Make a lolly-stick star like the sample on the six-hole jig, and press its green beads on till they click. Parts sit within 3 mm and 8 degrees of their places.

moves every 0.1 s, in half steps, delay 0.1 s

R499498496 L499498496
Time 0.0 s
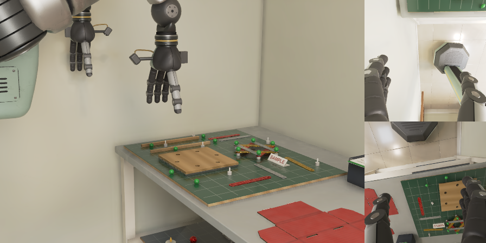C514 R493559548500600500462500593126t500425645i523574647m500574647r477574647e495466475 L424545614500600499538499408126t500576645i523426647m500426647r477426647e431431549

R499494496 L499494496
R500482498e500486502 L498482498e502484502
R498466498e500468502 L498464498e503468504
R497452496e498456502 L497452496e500456502
R497446496e498454500 L497446496e499456496
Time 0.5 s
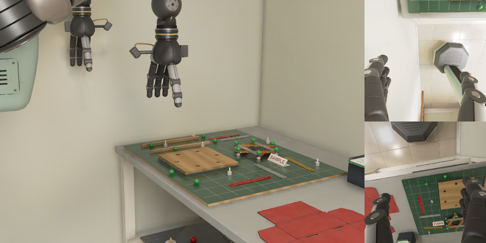C514 R493552548500600500462500593126t500425645i523574647m500574647r477574647e495459475 L424539614500600499538499408126t500576645i523426647m500426647r477426647e431424549

R499450496e498458500 L499450496e500458498
R499456496e500460502 L499454496e502460502
R499458496e500462502 L499458496e503460504
R500460498e500462502 L500460498e503460504
R498460498e500462502 L500460498e503460504
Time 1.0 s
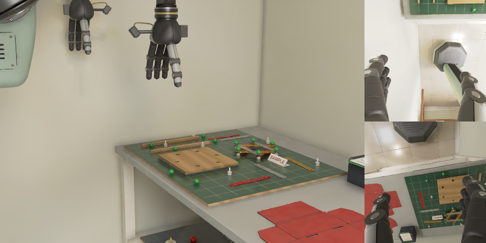C514 R493541547500600500462500593126t500425645i523574647m500574647r477574647e495450475 L424528614500600499538499408126t500576645i523426647m500426647r477426647e431415548

R497460496e501462504 L497460496e503460505
R497470496e503468504 L497470496e506464511
hold
hold
L500498498
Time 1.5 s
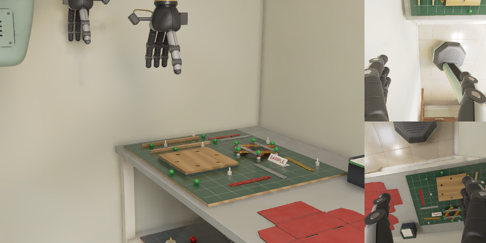C514 R492535548500600500462500593126t500425645i523574647m500574647r477574647e495442476 L424521614500600499538499408126t500576645i523426647m500426647r477426647e431406549

hold
hold
hold
B500502495
B501505487
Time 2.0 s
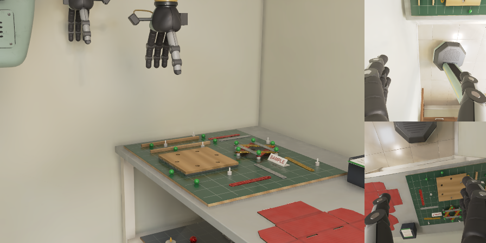C514 R493535547500600500463500593126t500425645i523574647m500574647r477574647e495441475 L425521614500600499538499408126t500576645i523426647m500426647r477426647e431406549

B503509477
B504512468
B505516459
B506519452
B507521443
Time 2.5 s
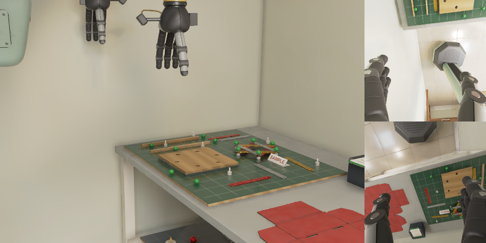C514 R499535542500600500473500596126t500425645i523574647m500574647r477574647e494441471 L439521616500600499528499404126t500576645i523426647m500426647r477426647e437406551

B508523438
B509525432
B510528426
B510528424
B510530420
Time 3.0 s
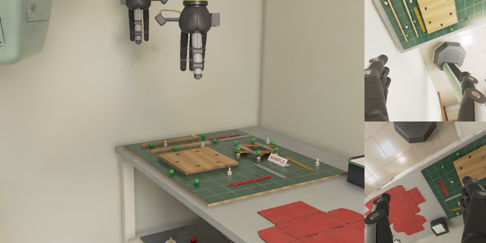C514 R512534527500600500498500600126t500425645i523574647m500574647r477574647e489441460 L472521614499600499503499400126t500576645i523426647m500426647r477426647e453406551

B510530419
B511530419
B511530420
B510529422
B510528424
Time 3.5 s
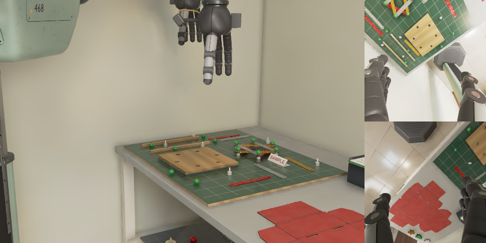C514 R521535506500600500528500596126t500425645i523574647m500574647r477574647e479441449 L509521601499600499472499404126t500576645i523426647m500426647r477426647e472406546

B509526429
B509525433
B507523440
B507520446
B505517454
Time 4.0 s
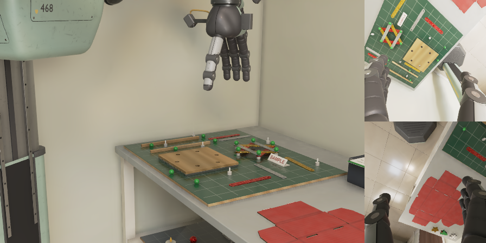C514 R523535487500600500552500586126t500425645i523574647m500574647r477574647e468441442 L536521582499600500449499414126t500576645i523426647m500426647r477426647e486406538

B504514463
B503511471
B503507481
B501504490
hold
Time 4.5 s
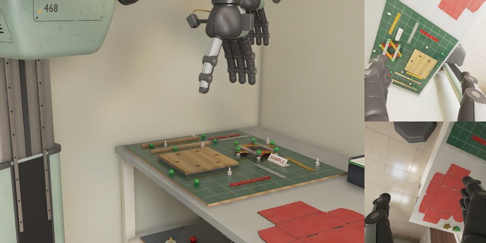C514 R523535478500600500561500579126t500425645i523574647m500574647r477574647e462441440 L546521571499600500440499420126t500576645i523426647m500426647r477426647e493406532

hold
hold
hold
hold
hold
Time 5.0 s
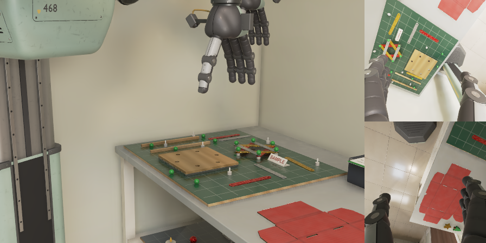C514 R523534478500600500561500579126t500425645i523574647m500574647r477574647e462441440 L546521571499600500440499420126t500576645i523426647m500426647r477426647e493406532

Li500495498r500495498
Li500485492r500485492
Li500483491r500483491
Li500477486r500477486
hold
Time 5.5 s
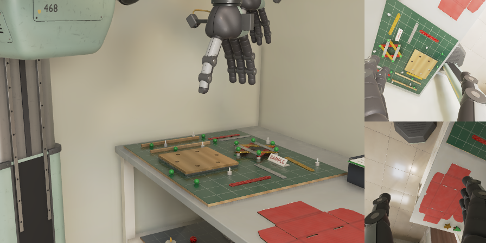C514 R523535478500600500561500579126t500425645i523574647m500574647r477574647e462441440 L546521571499600500440499420126t500576645i523412640m500426647r477412640e493406532

Li500489491r500489491
hold
Li500496497r500496497
L496500501t500498500i500497497m500502500r500497497
L494512501500502498500t500494500m500506500
L494526501502504498500t500491500m500509500
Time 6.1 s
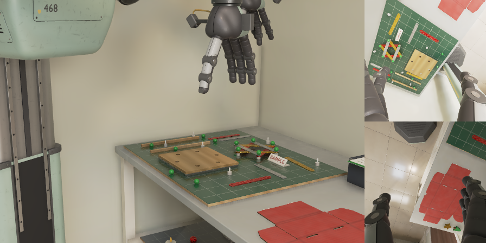C514 R523535478500600500561500579126t500425645i523574647m500574647r477574647e462441440 L546521571499600500439499420126t500575645i523399630m500427647r477399630e493406532

L494542499502504498500t500490500i500499499m500510500r500499499
L494554499500504498500t500490500m500510500
L492558502500506500500t500491500m500511500e545524501
L491558504500506500500t500493500m500511500e547526502
L493558504t500494500m500511500e547530500
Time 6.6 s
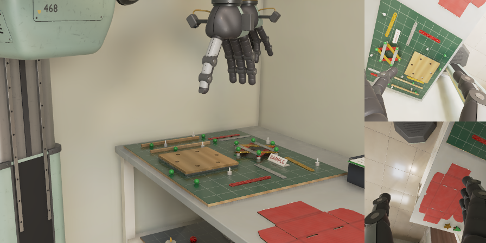C514 R523535478500600500561500579126t500425645i523574647m500574647r477574647e462441440 L545535571500600500436500423100t500561646i523398629m500443647r477398629e502411531

L492558502500504498500t500494500m500511500e547532500
L490558500500506500500t500493499m500511496e547534500
L490558500500506500500t500492499m500511491
L492558502500506498500t500492499m500511487
L493556504500506498500t500492498m500510487
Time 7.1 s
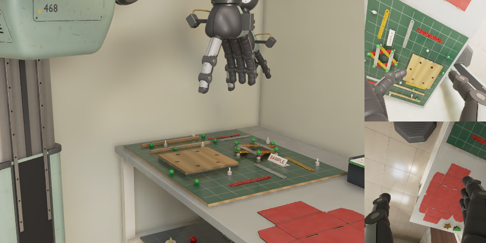C514 R523535478500600500561500579126t500425645i523574647m500574647r477574647e462441440 L544553572500600500432500427071t500551645i523398629m500463639r477398629e517422532

L493556504502506500500t500491495m500510491
L492558502500506500500t500491492m500510496e542546504
L492558502500504500500t500490489m500511499e540546508
L492558502500504498500t500490488m500511500e540548504
L492558502500506498500t500490491m500505500
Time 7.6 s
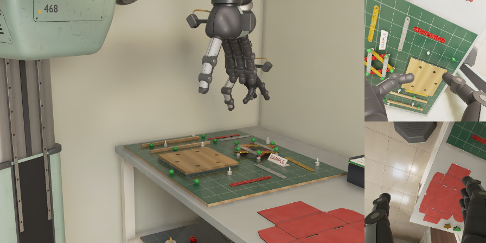C514 R523534478500600500561500579126t500425645i523574647m500574647r477574647e462441440 L542569573500600500428500430041t500536634i523398629m500478631r477398629e528435533

L490558502500506500500t500491495m500505500e532564485
L490558502500506500500t500493498e526584466
L492556500500506498500t500494500e517594456
L492558502500506498500t500493501e513600454
L492558502500504500500t500494500e506600458
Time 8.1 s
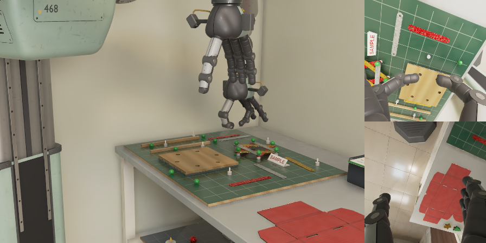C514 R523535478500600500561500579126t500425645i523574647m500574647r477574647e462441440 L541584573500600500425500434026t500527629i523398629m500482631r477398629e534451527

L492558502500504500500t500495500e505588473
L490560502500506500500t500496500e505578487
L492558502500506498500t500499499i500501501m500503499r500501501e496582480
L492560502500506498500t500498498i500504504m500506497r500504504e486594472
L494560499t500500499i500499500m500499500r500499500e478598474
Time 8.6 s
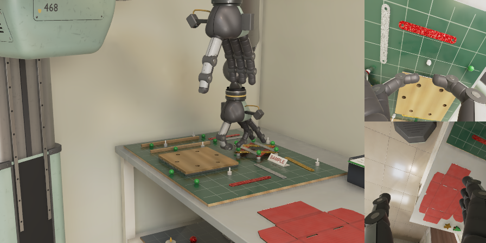C514 R523535479500600500561500579126t500425645i523574647m500574647r477574647e462441440 L540601574500600500422500438019t500521629i523398630m500484630r477398630e535475520

L496556499500502500500t500498501m500498501e475590479
L496542499500502500500t500499501e484560491
L496526501
L498508500
Lr500498498
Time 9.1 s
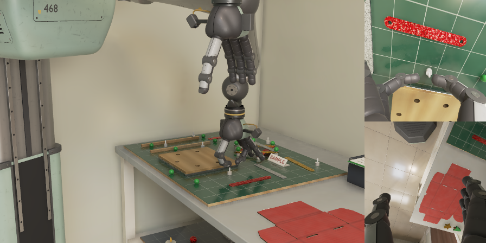C514 R523535478500600500561500579126t500425645i523574647m500574647r477574647e462441440 L540612574500600500420500439019t500520629i523399631m500483631r477399631e531494516

Li500498498
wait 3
L496498501
L496496501
hold
hold
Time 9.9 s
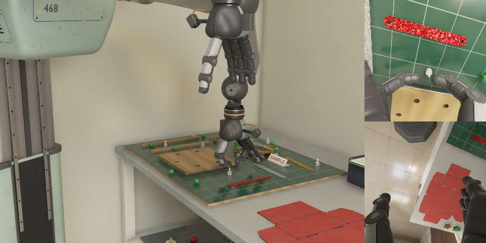C514 R523535478500600500561500579126t500425645i523574647m500574647r477574647e462441440 L539612574500600500420500439019t500519629i523399631m500483631r477399631e531494516

L496498499
L492500500
L488502500
L486508501e493516497
L487514499498498500500e489528494
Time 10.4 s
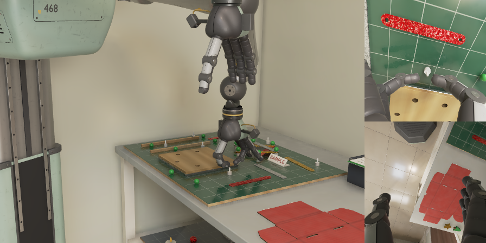C514 R523535478500600500561500579126t500425645i523574647m500574647r477574647e462441440 L538613574500600500421500439019t500519629i523399631m500483631r477399631e531495516

L492518500e489530494
L496518499t500498500i500498498m500502500r500498498e489526494
L498514498t500495500m500505500
L498508500
Lt500496500m500505500r500498498
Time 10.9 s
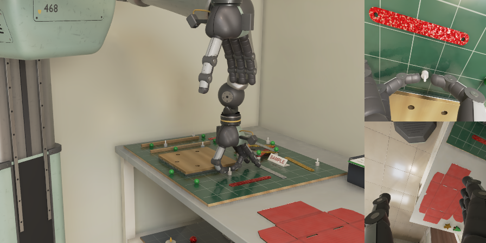C514 R523535478500600500561500579126t500425645i523574647m500574647r477574647e462441440 L537617574499600500421499439014t500517629i523400631m500486631r477399631e528501515

Lt500496500m500505500
Lm500505500
Lt500496500m500505500
Lt500500498i500498498m500503498r500498498
Lt500499498i500501501r500501500
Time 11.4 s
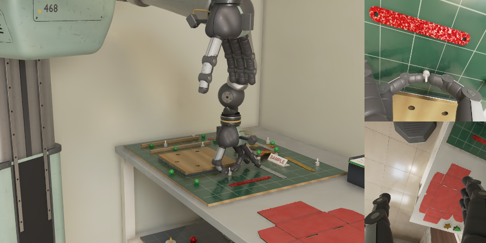C514 R523534478500600500561500579126t500425645i523574647m500574647r477574647e462441440 L537617574500600500421499439007t500514630i523400631m500490632r477400632e528501515

Li500502502r500502501
Li500503502r500502501
L498492498
L498486498
L498480500i500504503r500497498
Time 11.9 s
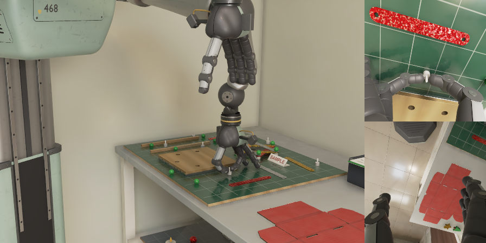C514 R523535478500600500561500579126t500425645i523574647m500574647r477574647e462441440 L537617574500600500421499439007t500515629i523404634m500490631r477407637e528501515

L496478501i500505504
L496484501
hold
hold
hold
L492486510500498498500
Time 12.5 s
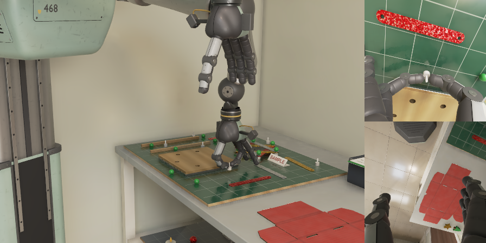C514 R523534478500600500561500579126t500425645i523574647m500574647r477574647e462441440 L537613574500600499421499439007t500515629i523408638m500490631r477404635e528499514

L485474526502496498500
L476470550500494500500
L466472570500492500500
L459482586500492500500e541516569
L457492590500492500500e541522581
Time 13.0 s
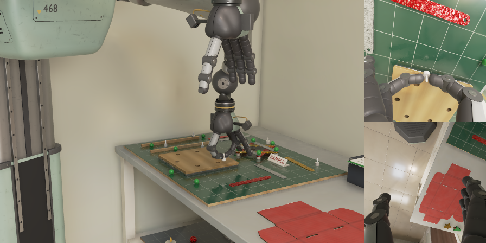C514 R523535478500600500561500579126t500425645i523574647m500574647r477574647e462441440 L532608584500600500424500435007t500515629i523408638m500490631r477404635e533499521

L455498591500492500500e535530589
L454498591500492500500e529532592
L454498591500492500500e524530597
L455500589500492500500
L462510575500492500500
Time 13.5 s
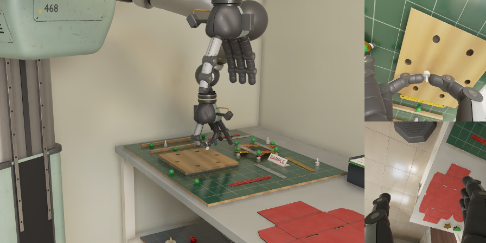C514 R523535478500600500561500579126t500425645i523574647m500574647r477574647e462441440 L521607608500600500429500430007t500515629i523408638m500490630r477404635e542507545

L471518559500492500500
L482520532
L490518512
L496510503
L498502498
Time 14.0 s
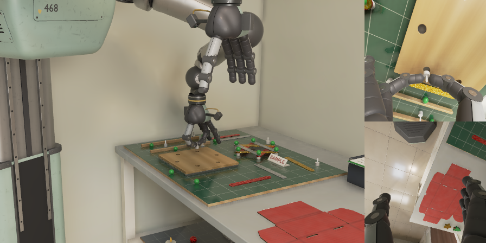C514 R523534479500600500561500579126t500425645i523574647m500574647r477574647e462441440 L515612621500600499433500426007t500515629i523408638m500490630r477404635e542513561

hold
hold
L498500498500498500500
L499502496
L499504496
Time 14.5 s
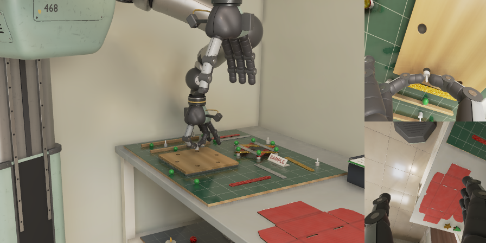C514 R523535478500600500561500579126t500425645i523574647m500574647r477574647e462441440 L515613621500600499433500426007t500515629i523408638m500490630r477404635e542513560

L498506498
L498508500
L498506500
hold
hold
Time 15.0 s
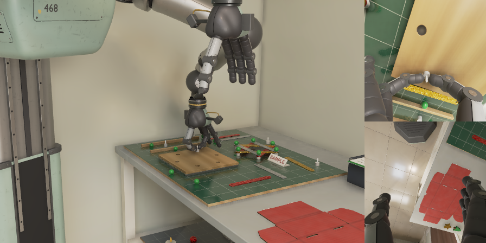C514 R523535478500600500561500579126t500425645i523574647m500574647r477574647e462441440 L515615621500600499433500426007t500515629i523408638m500490630r477404635e542514560

hold
L498500498t500499499m500501499
L498502498t500499500m500501500
Lt500501500m500499500
hold
Lt500502500m500498500
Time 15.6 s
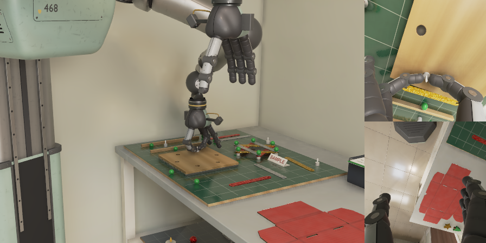C514 R523535478500600500561500579126t500425645i523574647m500574647r477574647e462441440 L515615621500600499433500426008t500515629i523408638m500490631r477404635e542515560

Lt500504500i500496497m500494500r500497498
Lt500505500i500492494m500493500r500495496
L496494501t500503500i500491493
L496484501i500493494m500497500
L498476502i500496496r500497497
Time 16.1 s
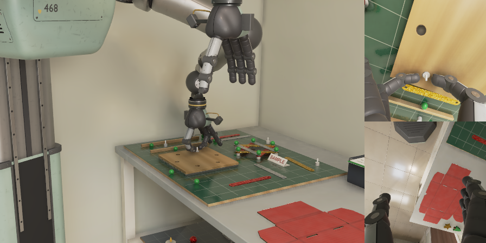C514 R523535478500600500561500579126t500425645i523574647m500574647r477574647e462441440 L515615621500600500433500426018t500519629i523401632m500483631r477400632e542515560

L500470510500496500500
L503470524500492500500r500498498
L509480545500490500500i500498498r500496496
L515494564500488500500r500497497
L517504574500486500500r500496496
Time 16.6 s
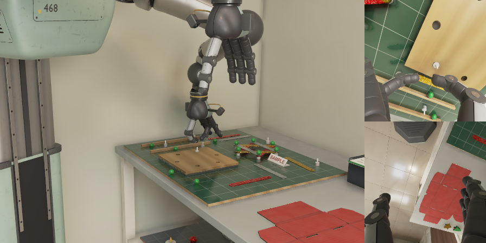C514 R523535478500600500561500579126t500425645i523574647m500574647r477574647e462441440 L518609630500600500439500421019t500519629i523403634m500483631r477401632e543512568

L517508572500486500500i500498498
L512512551500488500500r500496496
L506512531502490500500
L501506514i500496497
hold
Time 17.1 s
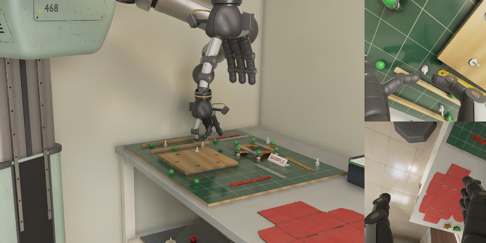C514 R523534479500600500561500579126t500425645i523574647m500574647r477574647e462441440 L521612642499600500447500415019t500519629i523405635m500483631r477401632e542513578

hold
Li500496496
L498500500i500496496
L498508500
L498516500500500498500e499500506
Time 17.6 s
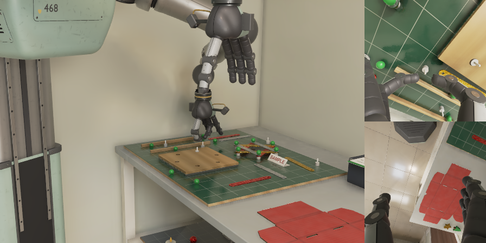C514 R523535478500600500561500579126t500425645i523574647m500574647r477574647e462441440 L521613642500600500447500415019t500519629i523401633m500483631r477401633e542513579

L498520500
L498518498t500498500m500502500r500496497
L498514500t500495500m500505500
L498508498
Lt500496500m500505500
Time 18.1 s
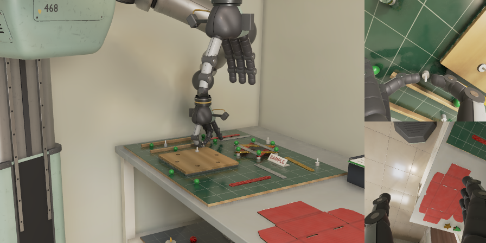C514 R523535478500600500561500579126t500425645i523574647m500574647r477574647e462441440 L521618642500600500447500415014t500517629i523401633m500485631r477399630e541514580

Lt500496500m500505500
Lm500505500
Lt500497500m500505500
L498498500t500500499i500496497m500502499
Lt500499498i500499499m500503498r500503503
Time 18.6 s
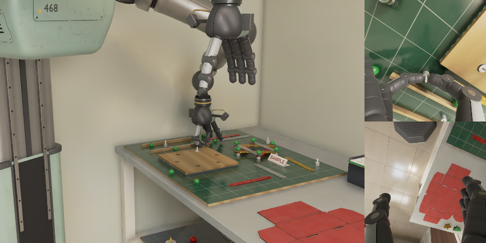C514 R523534478500600500561500579126t500425645i523574647m500574647r477574647e462441440 L521618642500600500447500415007t500514630i523401633m500490631r477398629e541515580

Li500501500r500505504
Lt500497498i500503502m500504498r500505504
L498492498i500505504r500504503
L498486498t500497499i500505504r500505504
L498480500i500505504r500506504
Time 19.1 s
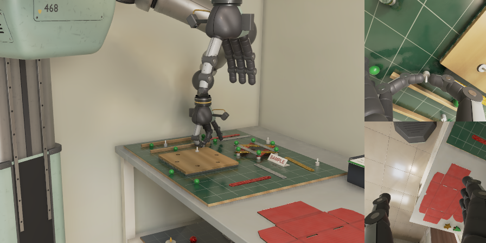C514 R523535478500600500561500579126t500425645i523574647m500574647r477574647e462441440 L521617642500600500447500415007t500514629i523403634m500490631r477403634e541514580

L496478501
L496484501i500503502
hold
hold
hold
L501486487500496500500
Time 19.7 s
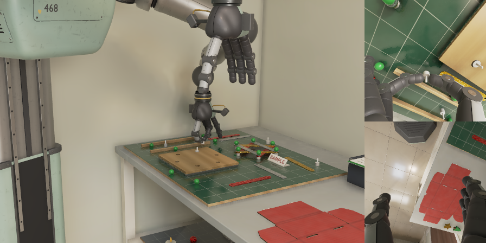C514 R523535478500600500561500579126t500425645i523574647m500574647r477574647e462441440 L521614642500600500447500415007t500514629i523409638m500490631r477409638e542513579

L506474470500492500500
L515470444500490500500
L520472420500490500500
L527482405500488500500
L527494403500488500500
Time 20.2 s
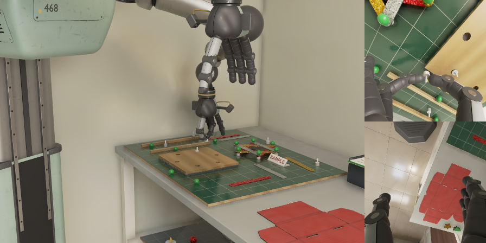C514 R523534478500600500561500579126t500425645i523574647m500574647r477574647e462441440 L524608631500600500453500412007t500514629i523409638m500490631r477409638e545508568

L523508416498488500500
L518520437498490500500
L510524461500492500500
L502520481
L499510496
